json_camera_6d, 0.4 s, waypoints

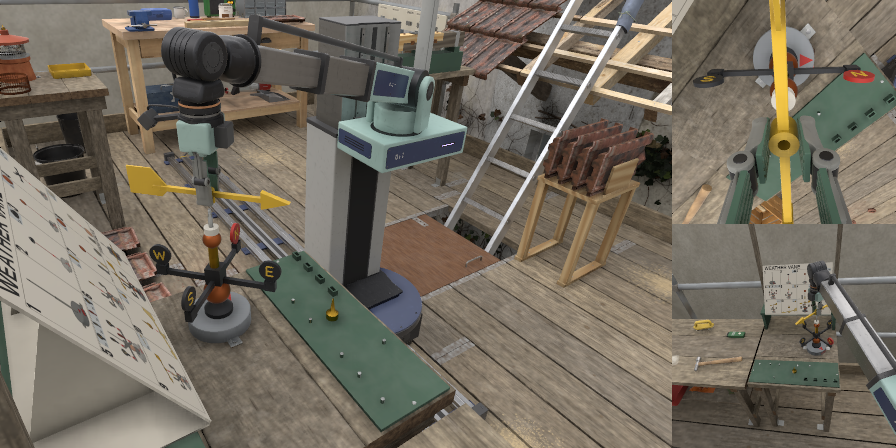R -219 -54 803, -5 86 51, 17 -49 85, 21. Base. Camera 1424, 5 -86 -51
{"arm": {"position": [-0.219, -0.054, 0.803], "rotation": [-0.984, -0.129, 0.119, 0.168, -0.495, 0.853], "gripper": 0.021}, "base": [0.000, 0.000, 0.000]}

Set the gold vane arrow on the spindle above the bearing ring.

{"arm": {"position": [-0.221, -0.046, 0.808], "rotation": [-0.983, -0.136, 0.124, 0.176, -0.495, 0.851], "gripper": 0.012}, "base": [0.000, 0.000, 0.000]}
